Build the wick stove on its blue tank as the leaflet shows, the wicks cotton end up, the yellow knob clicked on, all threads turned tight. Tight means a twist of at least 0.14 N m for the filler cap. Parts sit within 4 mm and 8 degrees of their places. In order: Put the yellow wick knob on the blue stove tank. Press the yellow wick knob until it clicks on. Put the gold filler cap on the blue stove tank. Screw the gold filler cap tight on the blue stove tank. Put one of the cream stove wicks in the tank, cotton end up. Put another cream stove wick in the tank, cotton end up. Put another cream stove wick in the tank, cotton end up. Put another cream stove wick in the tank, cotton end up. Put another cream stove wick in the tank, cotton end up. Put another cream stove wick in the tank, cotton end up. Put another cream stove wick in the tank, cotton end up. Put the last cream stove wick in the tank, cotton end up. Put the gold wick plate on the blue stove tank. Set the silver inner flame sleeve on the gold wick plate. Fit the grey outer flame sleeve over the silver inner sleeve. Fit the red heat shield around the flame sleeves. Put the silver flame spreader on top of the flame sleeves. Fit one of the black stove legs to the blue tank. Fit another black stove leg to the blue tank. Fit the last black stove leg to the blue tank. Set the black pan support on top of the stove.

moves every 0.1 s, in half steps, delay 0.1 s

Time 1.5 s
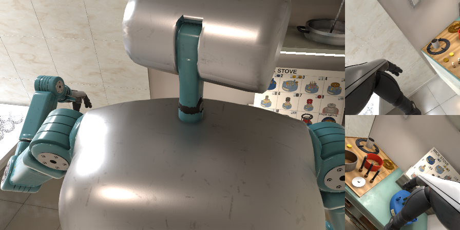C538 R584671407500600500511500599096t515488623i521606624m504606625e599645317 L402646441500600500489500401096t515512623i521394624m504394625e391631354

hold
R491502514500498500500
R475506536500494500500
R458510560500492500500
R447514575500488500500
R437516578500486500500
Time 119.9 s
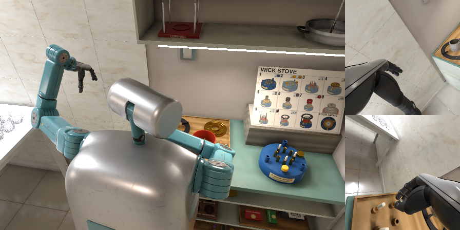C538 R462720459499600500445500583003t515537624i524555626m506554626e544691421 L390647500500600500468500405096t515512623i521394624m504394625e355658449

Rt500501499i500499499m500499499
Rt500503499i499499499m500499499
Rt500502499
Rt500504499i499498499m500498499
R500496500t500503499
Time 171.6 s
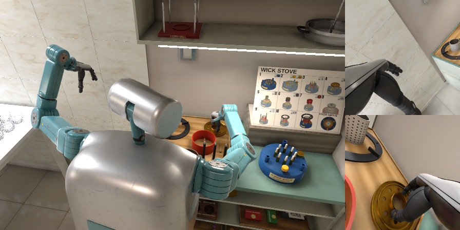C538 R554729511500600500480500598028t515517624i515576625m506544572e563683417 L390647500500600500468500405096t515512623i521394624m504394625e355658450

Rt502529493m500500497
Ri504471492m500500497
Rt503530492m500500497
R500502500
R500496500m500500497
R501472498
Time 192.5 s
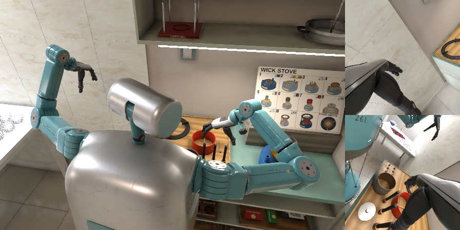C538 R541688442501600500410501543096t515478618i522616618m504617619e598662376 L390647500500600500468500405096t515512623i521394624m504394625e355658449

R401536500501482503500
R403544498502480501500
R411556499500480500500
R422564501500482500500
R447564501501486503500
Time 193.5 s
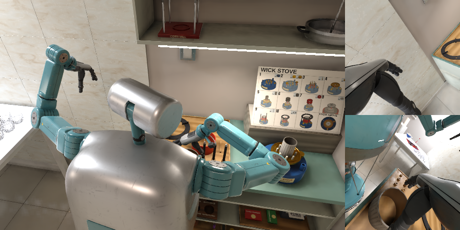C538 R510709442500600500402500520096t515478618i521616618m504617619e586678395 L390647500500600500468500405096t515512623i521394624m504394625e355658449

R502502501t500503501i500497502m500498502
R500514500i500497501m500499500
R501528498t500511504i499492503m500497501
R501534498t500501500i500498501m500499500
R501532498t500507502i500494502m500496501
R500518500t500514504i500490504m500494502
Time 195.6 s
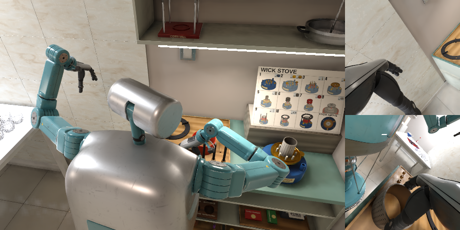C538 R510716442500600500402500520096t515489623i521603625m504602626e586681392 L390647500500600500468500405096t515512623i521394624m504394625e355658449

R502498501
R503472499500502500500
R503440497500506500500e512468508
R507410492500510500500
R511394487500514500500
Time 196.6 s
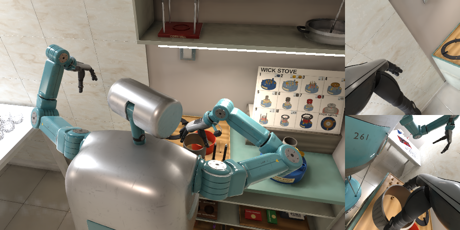C538 R518683436500600500407500536096t515486623i521602625m503600626e593664390 L390647500500600500468500405096t515512623i521394624m504394625e355658449

R575432454498516499500
R585444455498516499500
R595452458500516500500
R602464461500516500500
R607472467498516499500
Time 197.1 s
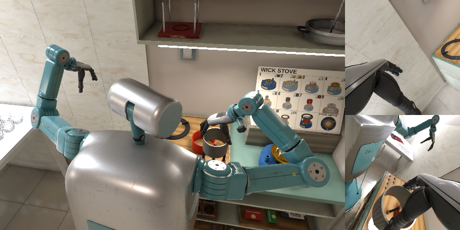C538 R538665424500600501413500549096t515486622i521602625m504600626e600653367 L390647500500600500468500405096t515512623i521394624m504394625e355658449

R610480476498516499500
R613488486498516499500
R615496493498516499500
R614500501499516497500
R614504512501516498500
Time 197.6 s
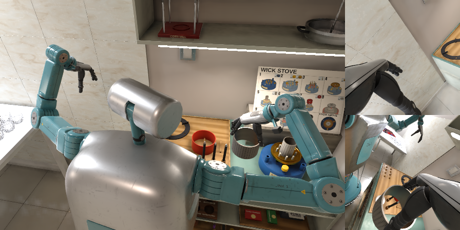C538 R567661418499600500421500562096t515486622i521602625m504600626e599646344 L390647500500600500468500405096t515512623i521394624m504394625e355658449

R614510520501516498500
R611514528499516497500
R608516537499516497500
R603516546501518498500e510524563
R601518552501518498500e508516570
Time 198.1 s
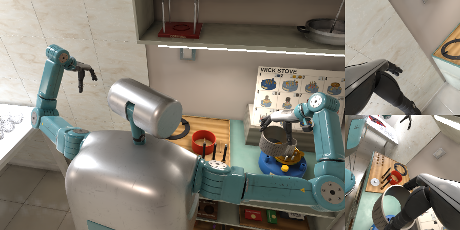C538 R597663424499600500431500573096t515485622i521602626m504600626e600649349 L390646500500600500468500405096t515512623i521394624m504394625e355658449

R598520559499516497500
R591522563499516497500
R573524559499514497500t501524505
R551520547499510496500
R528512529499506496500
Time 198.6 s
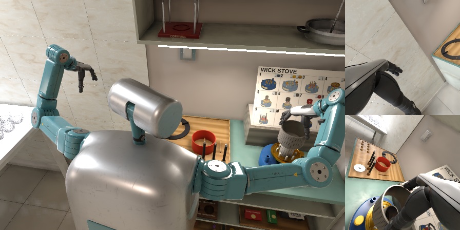C538 R622669439499600500443499582096t515486622i521602626m504600626e600651374 L390647500500600500468500405096t515512623i521394624m504394625e355658450

hold
R501500504
hold
hold
hold
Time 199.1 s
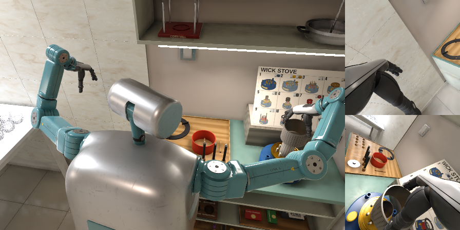C538 R625670442500600500445500583096t515486622i521602626m504600626e599651376 L390647500500600500468500405096t515512623i521394624m504394625e355658450

R499500502
hold
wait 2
R501502503498500506500
R501508504494500511500
R499522504492500510500
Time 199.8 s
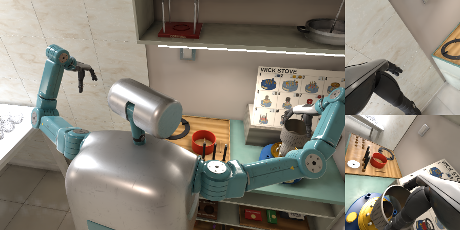C538 R625671442497600498445500583096t515486622i521602626m504600626e599650378 L390646500500600500468500405096t515512623i521394624m504394625e355658450

R499536502496500507500
R500554500
R500568500
R500570500t499523504i498489502
R500558500500500500500
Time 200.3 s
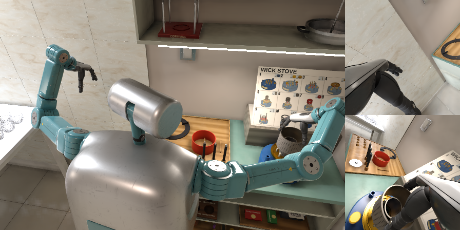C538 R624684443493600496445500583096t515486622i521602625m504600626e599655377 L390647500500600500468500405096t515512623i521394624m504394625e355658450

R500534500
hold
hold
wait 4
R498498499
hold
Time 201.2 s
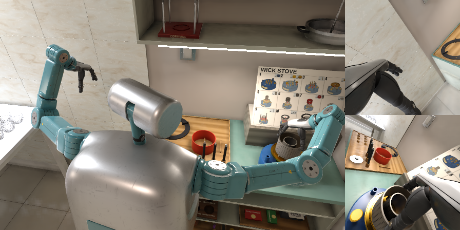C538 R625690443493600496445500583096t514485622i521601626m504598626e599658376 L390647500500600500468500405096t515512623i521394624m504394625e355658450

hold
hold
R500502500499500502500
R502506501t501524505m502490500
R501510503501500503500
R499510502501500503500
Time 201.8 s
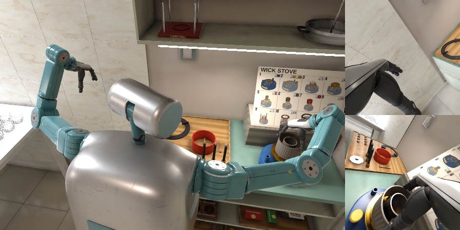C538 R624690443493600495445500583096t515485622i521601626m504598626e599659376 L390647500500600500468500405096t515512623i521394624m504394625e355658450

R500510500
R500508500
R500508500
R501506498
hold
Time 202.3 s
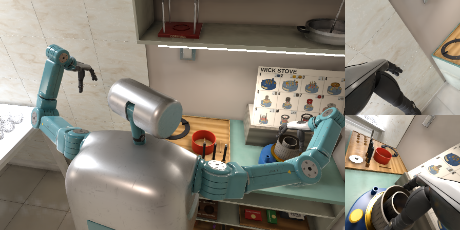C538 R624693443491600496445499583096t515484622i521601626m505598626e598660376 L390647500500600500468500405096t515512623i521394624m504394625e355658450

hold
Rt500517504i499494501m500493500
R500500500t500505501i500498500m500498500
Rt500499500i500501500m500501500
R500494500t500498499i500501499m500501500
R496472501t500498499i500502499m500502500
R486452504t500499499i500503499m500502500
R456452517501500498500t500496499i500510496m500508499e503488484
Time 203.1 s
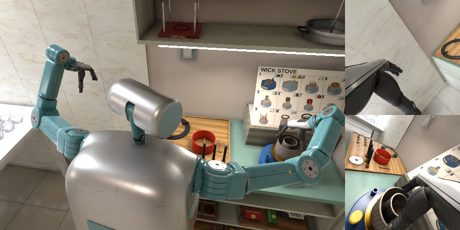C538 R624689443491600496445499583096t515482621i521600626m504600626e599659376 L390647500500600500468500405096t515512623i521394624m504394625e355658450

R423462528501500496500t500494496i500516492m500513495
R404476535t500492495i500519489m500516492
R398484537503500499500t501490492i500518487m500519487
R398490537t500491493i500514488
R398496537502500501500t500494495i500507494
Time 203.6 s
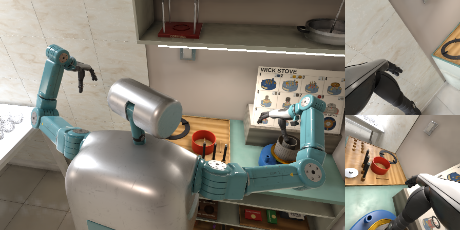C538 R602681451495600497445500583096t516471614i521621614m504621616e599659372 L390647500500600500468500405096t515512623i521394624m504394625e355658449

R398502539503500499500
R398506539t500500499e495508521
R398510537
R399512535500500500500
R401518536501500498500
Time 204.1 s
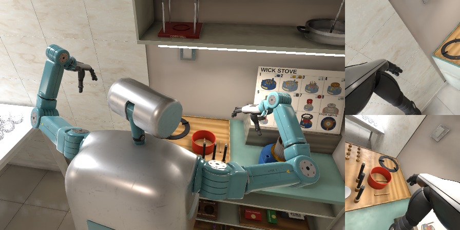C538 R575683461496600497445500584096t515467610i521626611m504626612e598661377 L390646500500600500468500405096t515512623i521394624m504394625e355658449

R403524536
R404530535503500499500
R404536533
R409544532503498499500
R415554532
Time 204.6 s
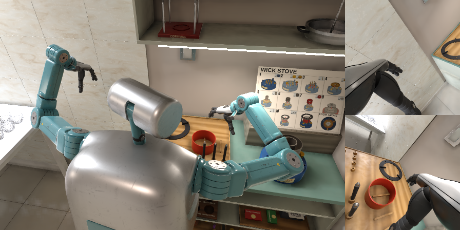C538 R547692471498600498445500583096t515468610i521626611m504626612e591669392 L390647500500600500468500405096t515512623i521394624m504394625e355658449

R425568527501500498500e473532535
R435576522e474532525
R457572515503500499500
R478560507503500497500
R493536502
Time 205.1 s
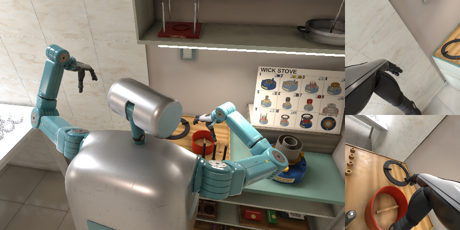C538 R533710476500600499445501583096t515468610i521626611m504626612e585677398 L390647500500600500468500405096t515512623i521394624m504394625e355658449

hold
R500502500
hold
R500504500
R500518500
R500532500
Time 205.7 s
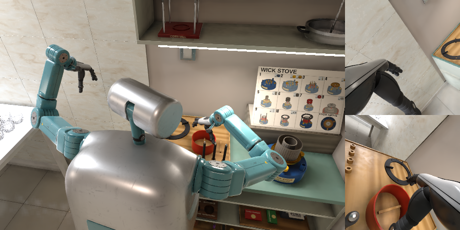C538 R532712476500600500445500584096t515468610i521626611m504626612e584678397 L390647500500600500468500405096t515512623i521394624m504394625e355658449

R500536500501500503500
R500534500
R502522501
hold
hold
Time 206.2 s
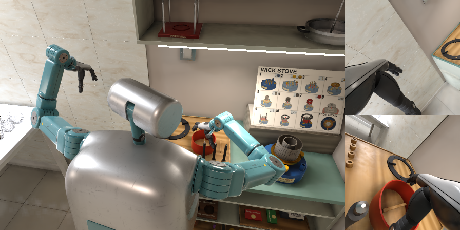C538 R532720476499600500445500583096t515468610i521626611m504626612e584681396 L390647500500600500468500405096t515512623i521394624m504394625e355658449

hold
Rt500505504i500494505m500495505
Rt500510507i500488508m500489508
Rt500511508i500487509m500488509
Rt500505504i500487508m500487508
Rt500494495i500500501m500488506
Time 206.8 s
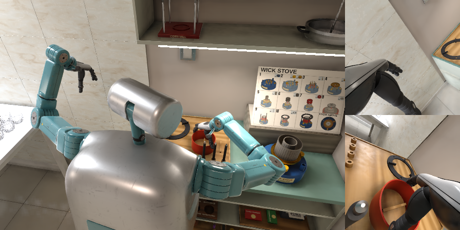C538 R532719476499600500445499584096t515474616i521617618m504616620e584681396 L390646500500600500468500405096t515512623i521394624m504394625e355658449

Rt500500499i500496501m500499499
Rt500509504i500493502m500500498
Rt500516507i500488503m500496498
Rt500512505m500493501
Rt500515505i499484505m500488503
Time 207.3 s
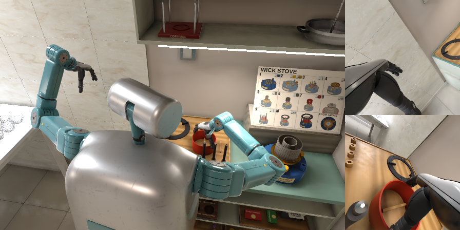C538 R532720476499600500445499584096t516477617i521613619m504613620e584681396 L390647500500600500468500405096t515512623i521394624m504394625e355658449

Rt499513505i499484506m500488504
Rt499512504
R500488500
R500464500
R504432499
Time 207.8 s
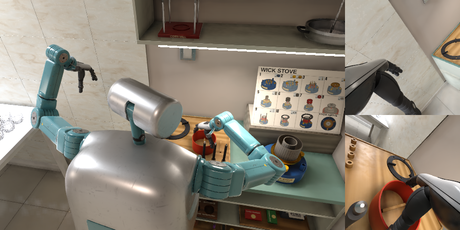C538 R532717476499600500445499584096t516478617i521613620m504612622e584680396 L390647500500600500468500405096t515512623i521394624m504394625e355658449

R515410494t498511503m501488502
R527402488
R541404485
R555412481
R565422476t497509503i499483505
